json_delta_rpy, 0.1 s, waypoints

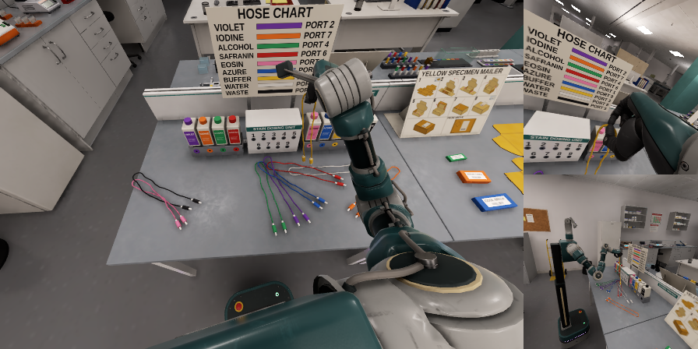R 546 -271 1204, 47 -2 -88, 75 -51 41, 0, tips 18 38 107, 19 51 108, 7 46 63, -10 43 55, -22 42 50. Base. Head -15 56. Camera 121 -23 1511, 54 -14 -83, -26 -97 0

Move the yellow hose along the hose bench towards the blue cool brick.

{"arm": {"position": {"x": 1.1, "y": 0.4, "z": -0.2}, "thumb": {"thumb_x": 0.8, "thumb_y": 9.7, "thumb_z": -5.7}, "index": {"index_x": 2.4, "index_y": -9.1, "index_z": -6.2}, "middle": {"middle_x": 0.0, "middle_y": -0.2, "middle_z": -0.5}, "ring": {"ring_x": 0.1, "ring_y": 0.1, "ring_z": 0.4}, "little": {"little_x": 0.5, "little_y": -0.3, "little_z": 0.4}}, "base": {"forward": -8.6, "left": -66.7, "turn_left": -2.7}, "head": {"pan": -0.2, "tilt": -0.1}}
